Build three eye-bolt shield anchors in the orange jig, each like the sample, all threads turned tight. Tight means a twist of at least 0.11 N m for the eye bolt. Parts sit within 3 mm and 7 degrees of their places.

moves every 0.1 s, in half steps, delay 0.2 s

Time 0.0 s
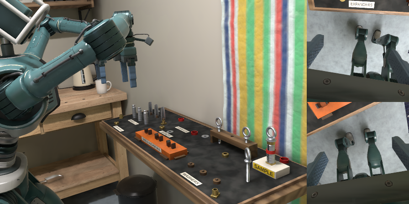C515 R474557521500600500531500405110e469513447 L439564588500600500530500405110e375500627

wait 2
L505500504501502496500
L512500508500506492500
L517498513499508487500e486504505
L526496520501512482500e480502505
L532492526503516476500e476506506
L540490530504520470500e473510509
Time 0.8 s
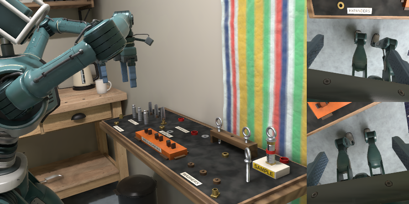C515 R474557521500600500531500405110e469513447 L443564591510600500524497403110e372500628

L544486535507524467500e468512512
L548482538511528461500e465514513
L553474542514532458500e461520514
L554466544519536453500e459524514
L554458546524538451500e456528515
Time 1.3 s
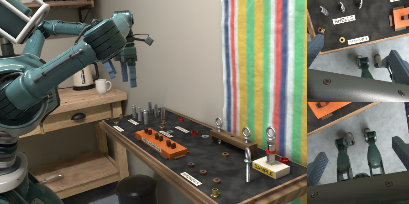C515 R474557521500600500531500405110e469513447 L455559600541591501500501400110e364504631

L550450545531542446500e456532515
L547444542538544444500e456540517
L542436534547546442500e458542515
L534430526554548440500e460550516
L527422516561548436500e462554517
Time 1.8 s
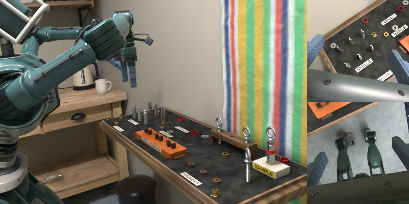C515 R474557522500600500531500405110e469513447 L468545612580560500471540413110e352514635

L515418504569546432500e467560516
L505416491576542428500e473566515
L492416477581538425500
L479420465586536422500
L469428456587530418500
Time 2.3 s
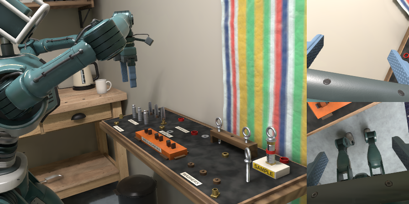C515 R474557521500600500531500405110e469513447 L471523612598505483491596472110e344530639

L460440448585524418500
L457458445582522421500
L460476441579518424500
L465498439575518430500e539556511
L469516433574518433500e543542508
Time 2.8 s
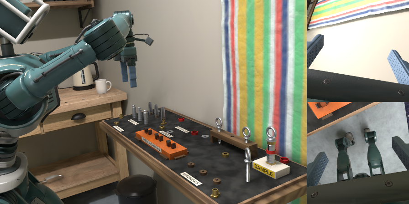C515 R474557521500600500531500405110e469513447 L461510598577465447559570539110e347548642

L472534428574520435500e548530507
L477552425573522439500e555528505
L481566426574524442500e557522503
L484580429575528446500e562510502
L488590439576530448500e566498500
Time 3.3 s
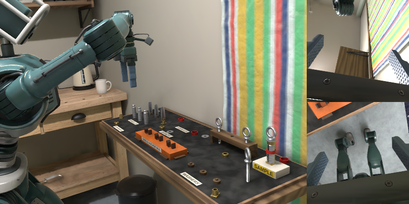C515 R474557522500600500531500405110e469513447 L454520579544478413588491546110e361557644

L493598450577532453500e567490498
L497602464576534457500e563482497
L501602482575534461500e557478495
L504596499574536464500e554470494
L508590515573536470500e550466493
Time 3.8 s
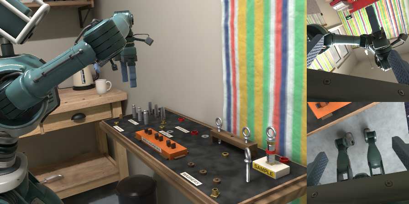C515 R474557521500600500531500405110e469513447 L452547567515532406578438492110e378554643

L513578528569534475500e548464490
Re498498499 L516566540566530479500e542462489
L515554550563528482500e537458487
L516540556561526488500e535462487
L517526559557522491500e531462486
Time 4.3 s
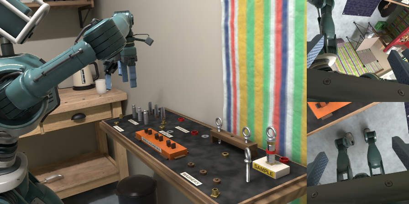C515 R474557521499600500531500405110e469513447 L455567576503580440552448433110e390544640

L515518558552520493500e522462487
L513508558547516496500e518466488
L511500551540512497500e516466488
L509496544534510499500
L506492537527508499500
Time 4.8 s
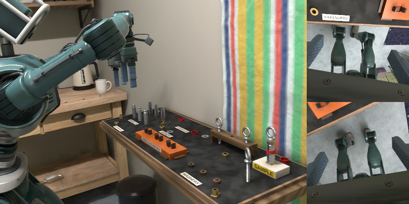C515 R474557521500600500531500405110e469513447 L459571591500598482536483408110e396535637

L505492528521506500500
L505494520516504500500
L503498513
hold
hold
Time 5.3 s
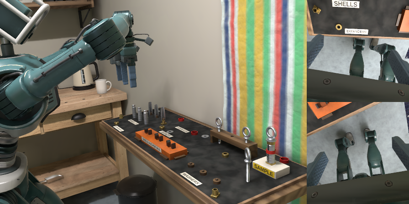C515 R474557521500600500531500405110e469513447 L460569598500600500531500405110e398532635

hold
hold
B502498502
B508493507
B516486514
L504500499502500501500 B525479520
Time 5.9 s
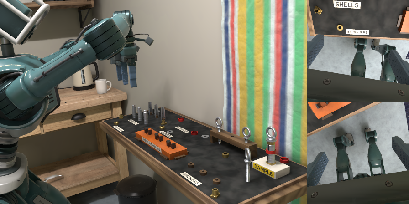C515 R475557522500600500532500405110e471513447 L461569598500600499532499405110e398532635

B532473526
L503500499 B536469530
B537468531
B536469530
B533472528
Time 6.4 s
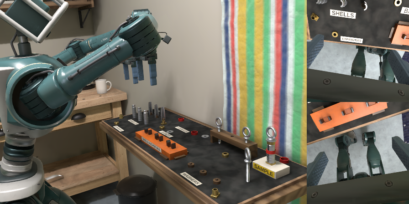C515 R494557524500600500541500409110e497513449 L473569598500600500541500409110e407532629

B528476524
B521482518
B513489510
hold
hold
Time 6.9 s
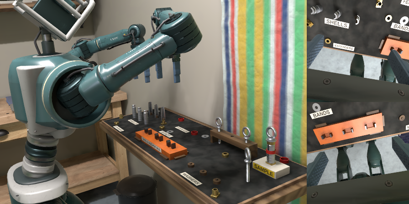C515 R510557527499600500548500412110e518513452 L482569600500600500548500412110e414532625

hold
hold
hold
hold
hold
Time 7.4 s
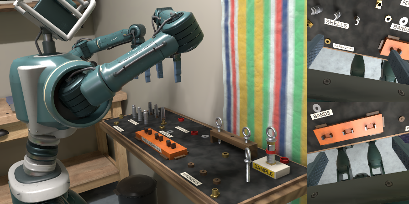C515 R509557527500600500548500412110e518513452 L482569600500600500548500412110e414532625

L505506498500500500460
L514514498500500500460
L524532496500496500460
L530552493500494500460
L537572492500494500460
L542584491498494499460
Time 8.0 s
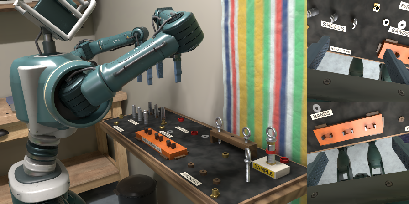C515 R509557527500600500548500412110e518513452 L486576599500600500550500413084e418534624

L542588491498492499462
L539588492501492498500
L537588492501494498500
L535584492498494499500e530532488
L529572494498494499500e526526488
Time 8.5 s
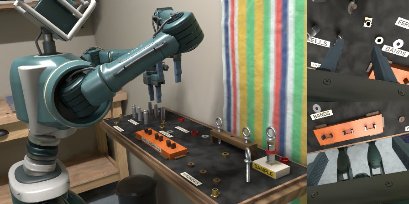C515 R509557527500600500548500412110e518513452 L497599596500600500556500417039e427544622

L522558495501496498500e520520490
L512542497
L507524499
L503510499
hold
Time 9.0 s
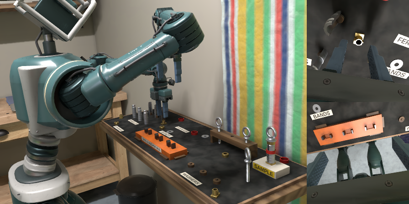C515 R509557527500600500548500412110e518513452 L502613595500600500558500419037e432549619

L500500500
hold
L500502500
L500512500500498500500
L500522500500496500500
L500528500
L500528500
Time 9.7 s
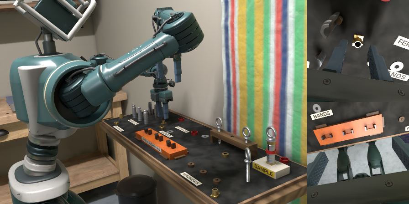C515 R509557527500600500548500412110e518513452 L502615595500600500559500419037e432550619

L500520500
L500512500
L500506500
hold
hold
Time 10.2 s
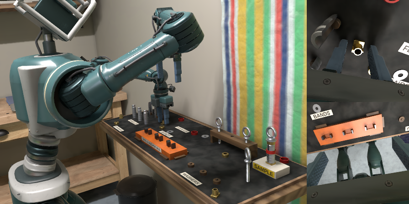C515 R509557527500600500548500412110e518513452 L502621595500600500559500420037e433553619

L500500500500500500478
hold
hold
hold
hold
hold
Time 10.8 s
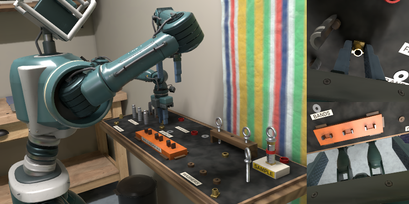C515 R509557527500600500548500412110e518513452 L502621595500600500559500420018e433553619

L500498500
L499490497500498500500
L495478491500492500500
L489468472500474500500
L481464453500454500500
L473462431497434501500
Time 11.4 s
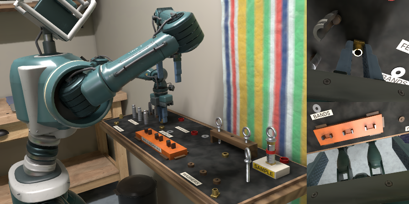C515 R509557527500600500548500412110e518513452 L501617593500600500566500425018e432551619

L467464417497420501500
L463470411499414502500
L463476411499412502500
L464482414500412500500e522486486
L464488418500418500500
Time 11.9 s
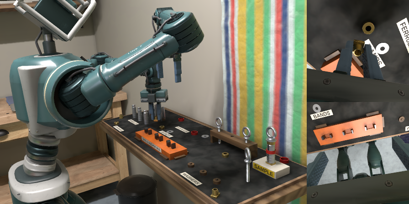C515 R509557527500600500548500412110e518513452 L493608571500600500599500487018e435548618

L471496428497428501500
L477504442497442501500
L484510464500462500500
L492514480500478500500
L497510492
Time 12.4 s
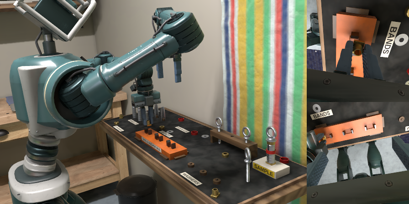C515 R509557527500600500548500412110e518513452 L486607554500600500590500544018e441547614

hold
L500500500
hold
L500502500
L502508501507500499500
L504516500514500498500
L504520500515500496500
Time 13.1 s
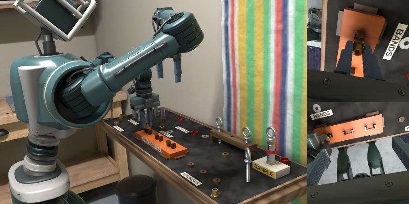C515 R509557527500600500548500412110e518513452 L486610553500600501588499547018e442548613

L503520499512500497500
L501516498
L501512498
L499510497
L499508497
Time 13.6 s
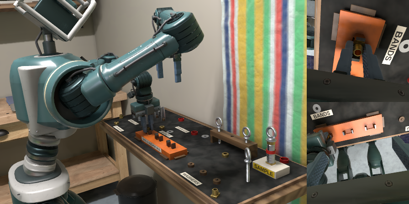C515 R509557527500600500548500412110e518513452 L486614553501599511588494547018e446548610

L497504496
L497502496496500500500
L499502497488500501500
L498502499485500504500
L500502500488500503500
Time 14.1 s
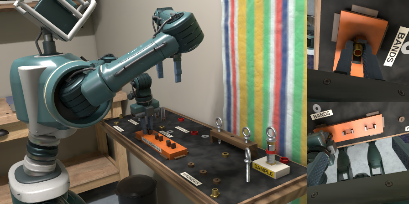C515 R509557527500600500548500412110e518513452 L486615553501600507588495548018e444550611

L500504500492500503500
hold
hold
hold
L500500500500500500518
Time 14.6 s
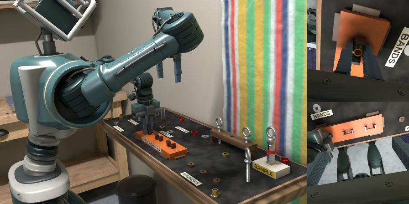C515 R509557527500600500548500412110e518513452 L486616553500600500588500548018e442551613

hold
hold
hold
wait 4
L500492500
L500480500
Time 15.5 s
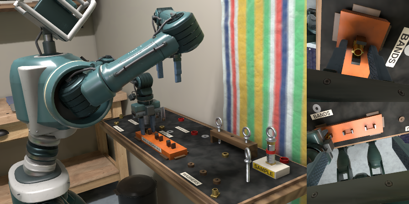C515 R509557527500600500548500412110e518513452 L486616553500600500588500548036e442551613

L497468512503504499500
L486460533504508500500
L472462558507514499500
L462476582512518499500e437472538
L455488596516522499500
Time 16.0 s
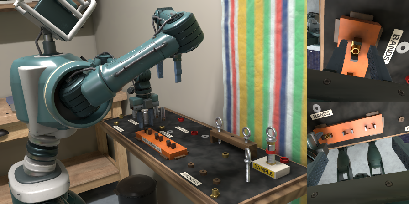C515 R509557527500600500548500412110e518513452 L483608560500600503591498543036e437546617

L453494602515524501500
L453498602515522501500
L456500601517522502500
L456502599516522503500
L454504600516522503500
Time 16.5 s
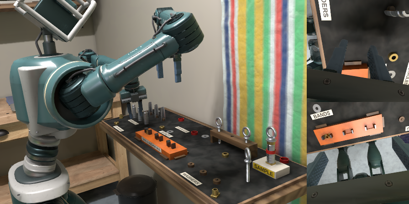C515 R509557527500600500548500412110e518513452 L470606586503598517597493522036e414544627

L454506600516522503500e408500511
L454506600518522504500e411500505
L456508599518522504500
L457512597515522505500
L459516589515520505500
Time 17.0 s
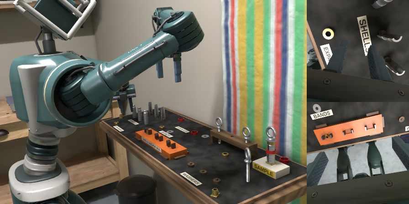C515 R509557527500600500548500412110e518512452 L458607613504595531600495501036e389544629

L465516576513516504500
L476518555509512504500
L485518535505508503500
L491514518504504502500
hold
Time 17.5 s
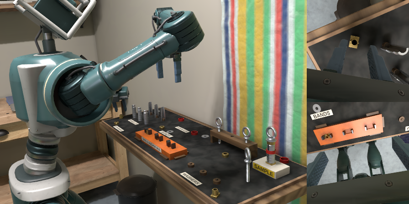C515 R509557527500600500548500412110e518512452 L449612631505592539599500487036e375547627

hold
hold
L500512500500498500500
L502522501
L502528501500498500500
L500526500
